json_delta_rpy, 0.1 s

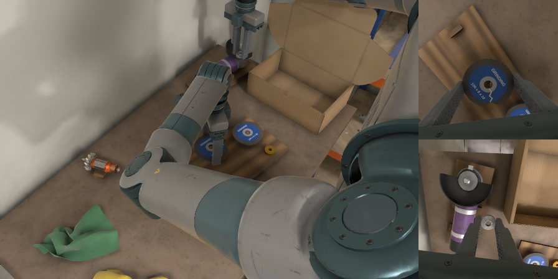R 586 -553 948, -1 1 -100, -98 20 1, 28. L 475 -178 895, 0 1 -100, 72 -69 -1, 99. Base. Camera 148 402 1730, 32 -55 -77, -85 -52 2

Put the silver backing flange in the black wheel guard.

{"right": {"position": {"x": 8.5, "y": -17.5, "z": -1.5}, "rotation": {"roll": 0.0, "pitch": -0.2, "yaw": 0.7}, "grip": 0.00}, "left": {"position": {"x": -1.4, "y": -5.4, "z": -11.4}, "grip": 0.69}}
